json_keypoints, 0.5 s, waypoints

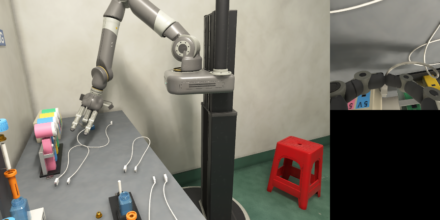R 579 -9 75, 40 9 -91, -4 100 7, 0, tips 0 -12 158, 30 125 157, 0 8 160, -30 126 156. Base. Camera 234 1105 462, -6 -96 -28, -100 7 -4
{"arm": {"points": [531.3, -18.8, 184.7, 579.8, -18.5, 74.5, 578.9, 1.4, 76.0], "thumb": [0.0, -11.6, 157.6], "index": [30.3, 125.1, 156.7], "middle": [0.0, 7.7, 160.2], "ring": [-30.3, 125.6, 155.9]}, "base": [0.0, 0.0, 0.000]}

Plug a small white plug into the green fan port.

{"arm": {"points": [603.4, 34.2, 153.0, 633.3, 45.3, 36.9, 626.5, 64.1, 38.6], "thumb": [0.0, -4.0, 153.3], "index": [30.3, 126.0, 155.9], "middle": [0.0, -4.8, 152.5], "ring": [-30.3, 125.3, 156.2]}}
